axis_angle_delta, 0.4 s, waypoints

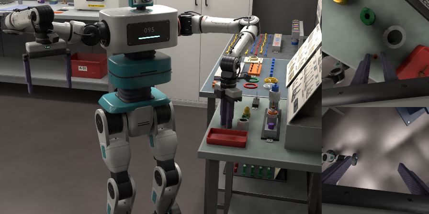R 342 -487 246, 0 0 -100, 0 -100 0, 128. L 484 188 18, 0 0 -100, 100 2 0, 28. Base. Camera 1883 -815 771, -83 42 -37, 45 89 -1

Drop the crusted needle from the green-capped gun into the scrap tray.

right position: 0.0 0.0 0.0
left position: 1.6 1.7 6.6; rotation: 0.00 -0.02 1.00 6.5
base: 0.0 0.0 0.0
